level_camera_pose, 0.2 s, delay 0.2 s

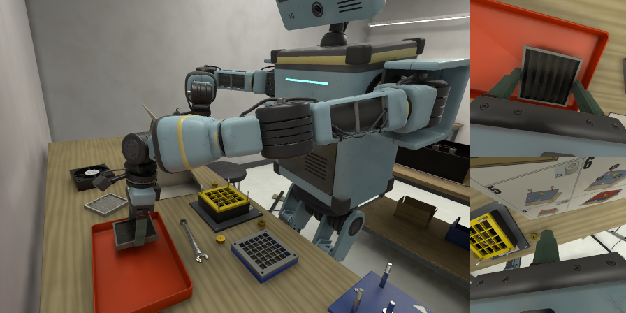R -105 290 827, 1 100 1, -46 0 89, 0. L -214 382 489, -13 99 -7, -50 0 87, 91. Base. Camera 432, 3 34 94, 100 -8 0
R474572457501600501454500589000 L446596372487599493450500587091 B500500500

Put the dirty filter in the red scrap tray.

L446598372487599493450500587088
